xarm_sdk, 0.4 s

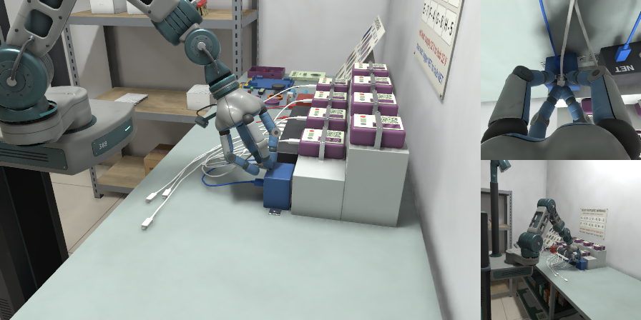R 568 -23 892, 53 -10 -85, 72 58 38, 20, tips 0 -29 157, 28 0 157, 0 11 157, -8 0 157. Base. Camera 743 -795 1276, -26 86 -44, 96 28 -1
arm.set_servo_cartesian([568.3, -22.6, 891.8, 155.9, 22.2, 119.5])
arm.set_gripper_position(107)
arm.move_thumb(0.0, -28.5, 157.3)
arm.move_index(28.3, 0.0, 157.1)
arm.move_middle(0.0, 10.8, 157.4)
arm.move_ring(-8.2, 0.0, 156.8)
base.move(0.0, 0.0, 0.0)

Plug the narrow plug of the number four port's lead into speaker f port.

arm.set_servo_cartesian([567.8, -22.6, 890.2, 153.5, 24.0, 118.6])
arm.set_gripper_position(27)
arm.move_index(26.3, 0.0, 157.1)
arm.move_middle(0.0, -1.4, 151.1)
arm.move_ring(-1.2, 0.0, 152.7)
